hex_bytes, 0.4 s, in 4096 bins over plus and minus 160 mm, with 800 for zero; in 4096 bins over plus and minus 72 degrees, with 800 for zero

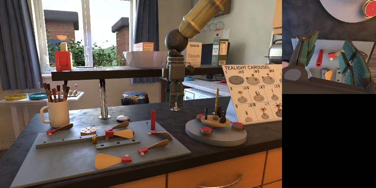R 133 175 698, 0 100 1, 7 1 -100, 56. Base. Camera 311, 0 21 98, 100 0 0

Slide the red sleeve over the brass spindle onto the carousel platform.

48C7968847FF7FD6E480E7FF8007FF
